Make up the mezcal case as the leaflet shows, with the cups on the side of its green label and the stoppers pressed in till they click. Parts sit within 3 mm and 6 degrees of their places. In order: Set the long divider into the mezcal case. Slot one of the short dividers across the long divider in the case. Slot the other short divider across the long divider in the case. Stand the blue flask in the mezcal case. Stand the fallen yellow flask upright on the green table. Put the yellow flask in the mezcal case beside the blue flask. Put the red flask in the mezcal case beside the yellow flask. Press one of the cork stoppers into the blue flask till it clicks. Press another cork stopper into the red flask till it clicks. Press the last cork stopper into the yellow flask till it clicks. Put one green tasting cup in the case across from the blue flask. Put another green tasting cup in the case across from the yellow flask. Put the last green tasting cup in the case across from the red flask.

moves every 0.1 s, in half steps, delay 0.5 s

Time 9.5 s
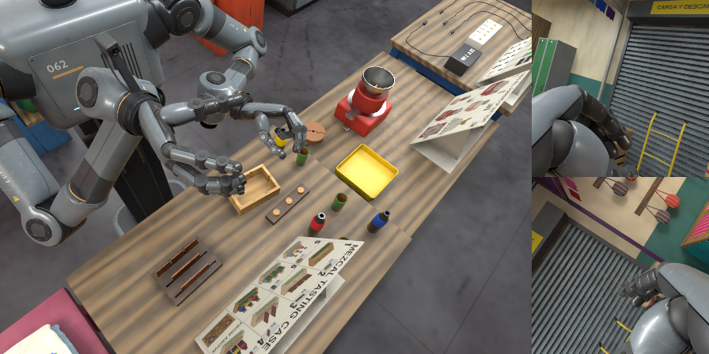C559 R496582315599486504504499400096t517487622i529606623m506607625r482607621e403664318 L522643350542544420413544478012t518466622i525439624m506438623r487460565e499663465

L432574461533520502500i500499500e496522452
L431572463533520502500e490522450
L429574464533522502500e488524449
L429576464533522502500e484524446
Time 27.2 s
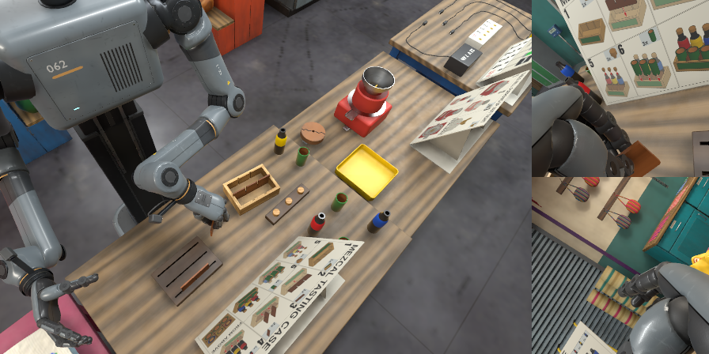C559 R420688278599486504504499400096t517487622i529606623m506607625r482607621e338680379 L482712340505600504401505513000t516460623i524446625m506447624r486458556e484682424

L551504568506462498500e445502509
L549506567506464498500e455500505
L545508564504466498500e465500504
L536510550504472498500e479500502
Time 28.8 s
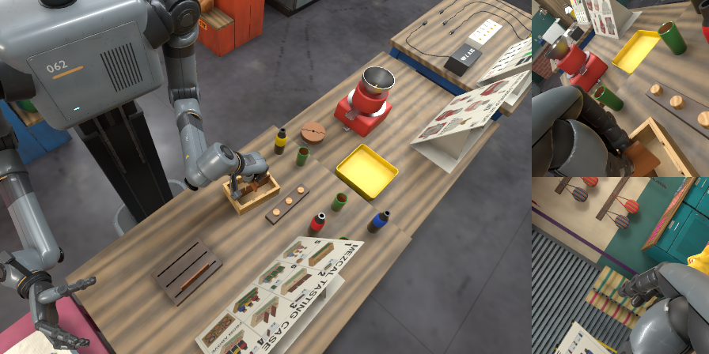C559 R418690277599486504504499400096t517487622i529606623m506607625r482607621e338680378 L508714374500599512415506448000t516460623i524446625m506447624r486458556e451688435

L500520500t507466482i498520490
L502516499
L502510499
L501504497
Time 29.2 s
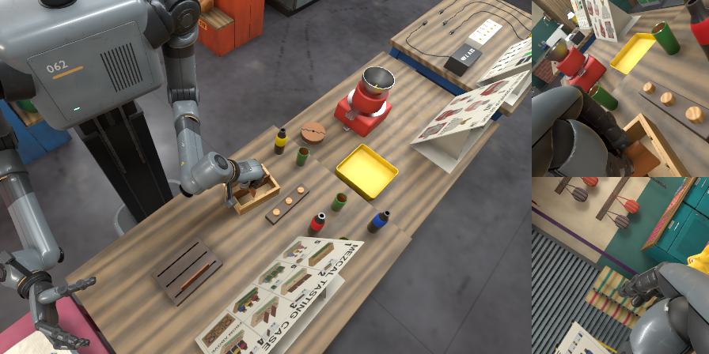C559 R418690277599486504504499400096t517487622i529606623m506607625r482607621e338680378 L506718371504599513415510448000t516460623i524446625m506447624r486458556e450688435

hold
hold
hold
L500500500497502497500
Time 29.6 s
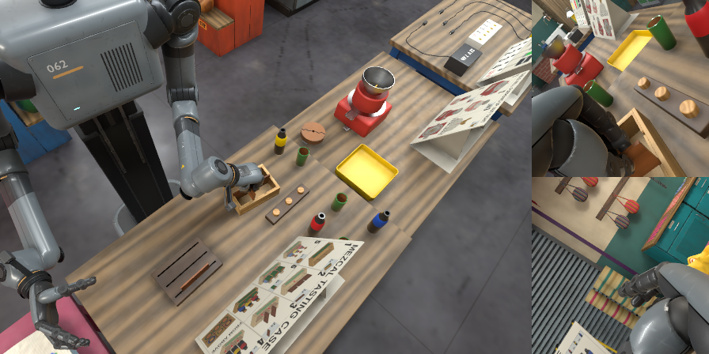C559 R418690277599486504504499400096t517487622i529606623m506607625r482607621e338680378 L506723371504599513415510448000t517460623i524446625m506447624r486458556e449688435

L499500503492502497500
L498500505491502495500
L498502505491500493500
L497502503491500495500
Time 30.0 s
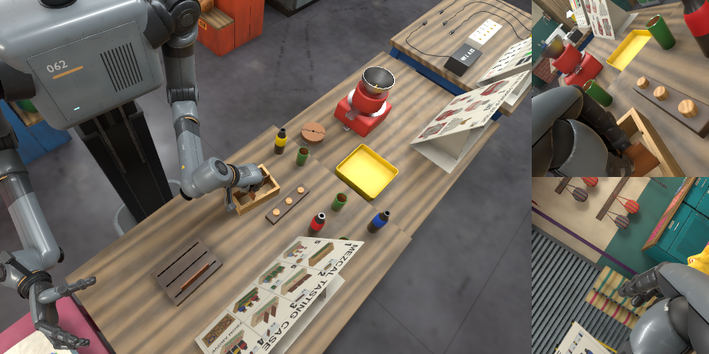C559 R418690277599486504504499400096t517487622i529606623m506607625r482607621e338680378 L506723371504599513415510448000t517460623i524446625m506447624r486458556e449688435

L497504503494500496500
L499506503494500496500
L499508503
hold
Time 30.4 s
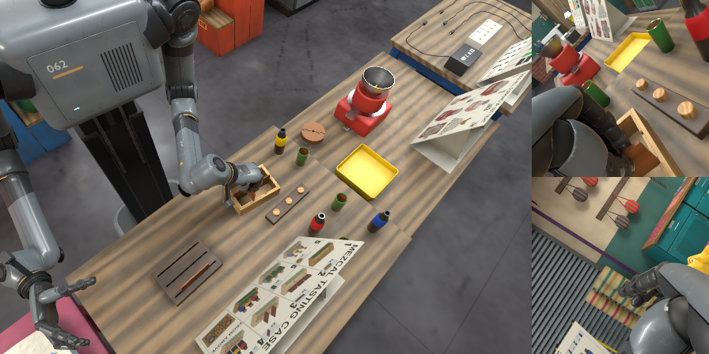C559 R418690277599486504504499400096t517487622i529606623m506607625r482607621e338680378 L506723372507599508415510449000t517460623i524446625m506447624r486458556e448688438

hold
hold
L500508500
L500514500503498501500
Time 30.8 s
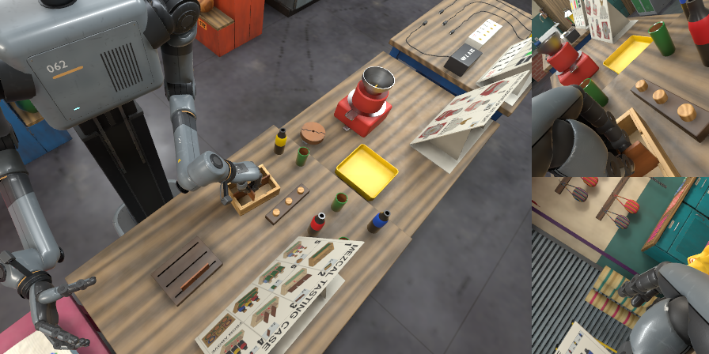C559 R418690277599486504504499400096t517487622i529606623m506607625r482607621e338680378 L505724372510599503415510448000t517460623i524446625m506447624r486458556e447687441

L500518500
L501520497
L500522500
L500518500
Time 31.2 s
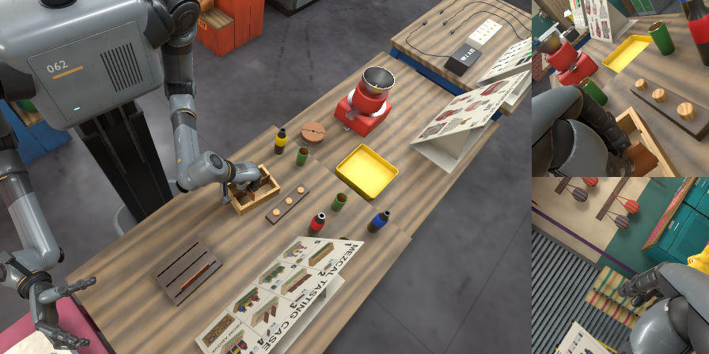C559 R418690277599486504504499400096t517487622i529606623m506607625r482607621e338680378 L505725372510599503415510448000t517460623i524446625m506447624r486458556e447687441

L500516500
L500512500
L500506500
hold
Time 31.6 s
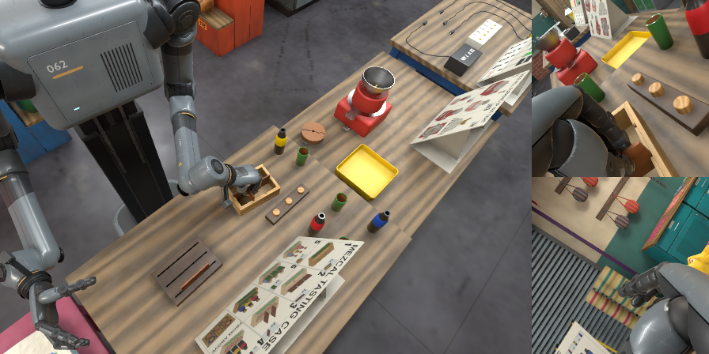C559 R418690277599486504504499400096t517487622i529606623m506607625r482607621e338680378 L505729372509599504415510448000t517460623i524446625m506447624r486458556e447687441

hold
L500502500t505474488i499516493m500512494
Lt502491497i500506498m500504498
L500502500t500501500i500499500m500499500
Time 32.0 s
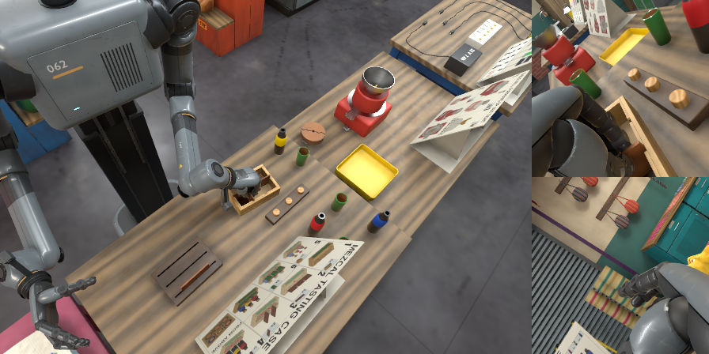C559 R418690277599486504504499400096t517487622i529606623m506607625r482607621e338680378 L505732372509599504415510448000t517460623i524446625m506447624r486458556e446687441

Lt500501500i500499500m500499500
Lt500501500i500498500m500498500
Lt500502500i500498500m500498500
Lt500505500i501494500m500494500r500501502
Lt500509500i501491499m500492500r500501505
Lt500507500r500501505
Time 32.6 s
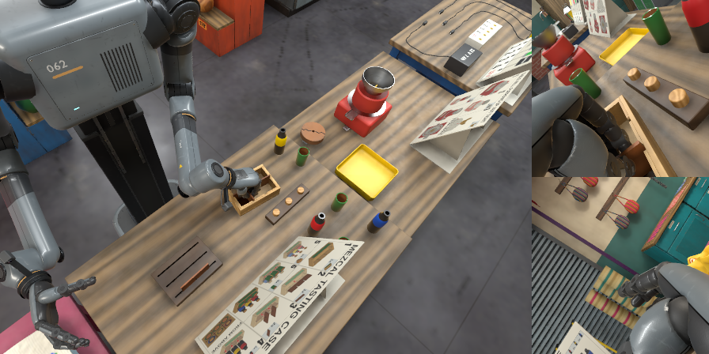C559 R418690277599486504504499400096t517487622i529606623m506607625r482607621e338680378 L505732372509599504415510448001t517462623i524445625m506445624r486458556e446687441

Li500496500r500501506
L500496500r500501505
L500478500m500499500r500501504
L500460500r500500503e505500502
